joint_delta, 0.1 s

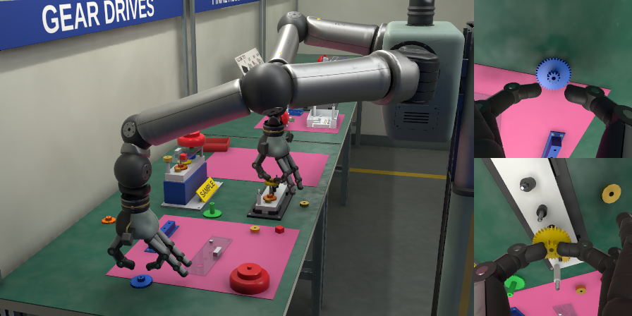R joints 101 6 -112 107 -68 4 27, 425 17 69, 1 -1 -100, -95 31 -1, 9, tips 0 -16 129, 23 78 145, 0 11 130, -23 78 145. L joints 95 44 -126 51 -65 23 -71, 613 513 34, 0 0 -100, 99 14 0, 24, tips 0 22 129, 23 -103 129, 0 -20 130, -23 -101 131. Torso joints 718. Base. Camera 115 1469 642, 26 -91 -32, -96 -27 -1

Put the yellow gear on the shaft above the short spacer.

R498500498500501497499491t500503499i500500500m500493497r500500500 L500500500500500500500501t500500500i500500500m500500500r500497497 B500500500
